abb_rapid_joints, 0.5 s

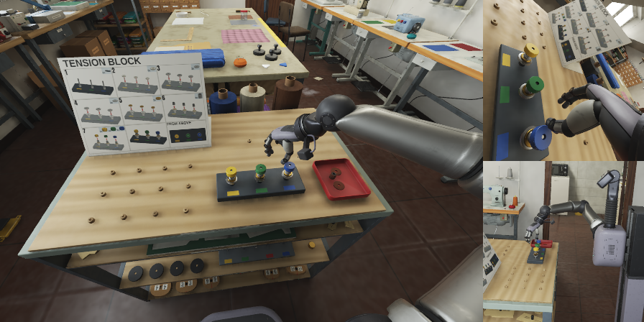R joints 141 62 47 111 -68 -49 0, 488 -155 93, 0 0 -100, 76 64 0, 34, tips 17 18 104, 20 64 106, 5 65 105, -8 34 55. Torso joints 619. Base. Head -7 47. Camera 130 -9 472, 68 -8 -73, -12 -99 0
MoveAbsJ [140.9,61.7,47.4,111.1,-68.4,-49.4,-0.1], vmax, fine, tool0;
g_MoveTo 33.8;
Set_thumb [17.1,18.0,104.2];
Set_index [19.6,64.3,105.7];
Set_middle [5.3,64.7,105.5];
Set_ring [-8.2,34.1,55.0];
Set_torso [619.1];
Set_base [0.0,0.0,0.0];
Set_head [-6.8,46.9];

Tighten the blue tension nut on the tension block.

MoveAbsJ [145.8,69.4,45.1,116.8,-71.1,-53.3,-0.2], vmax, fine, tool0;
g_MoveTo 38.2;
Set_thumb [12.4,13.7,104.5];
Set_middle [5.3,64.7,105.4];
Set_ring [-8.2,34.2,54.5];
Set_base [0.2,0.0,0.0];
